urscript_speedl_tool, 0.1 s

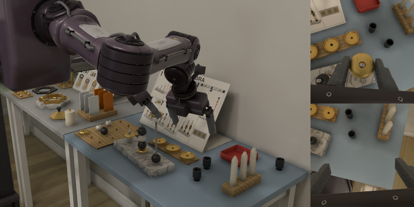R 113 439 1028, 23 90 36, 84 0 -55, 110. L 3 481 1238, 59 80 14, 24 -1 -97, 42. Base. Camera 709, 0 34 94, 100 0 0

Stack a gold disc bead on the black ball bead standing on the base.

speedl(in_tool([0.000, 0.000, 0.000, 0.00, 0.00, 0.00]), a=5) # right
rq_move(0) # right
speedl(in_tool([-0.023, 0.003, 0.024, 0.03, 0.01, 0.03]), a=5) # left
rq_move(171) # left
set_base([0.000, 0.000, 0.00])
